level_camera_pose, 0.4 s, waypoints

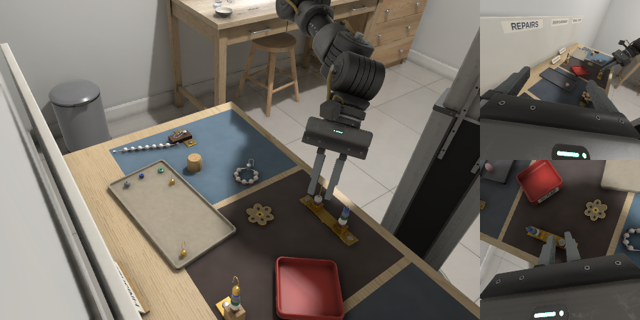R 165 456 456, -24 79 -56, -92 0 40, 19. L 359 293 14, -88 24 41, 43 7 90, 110. Base. Camera 507, 3 65 76, 100 -4 0
R541614364476579444408500540019 L590573254412524541543507590110 B500500500

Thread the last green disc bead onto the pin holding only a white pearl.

R536603366473579445411500545019
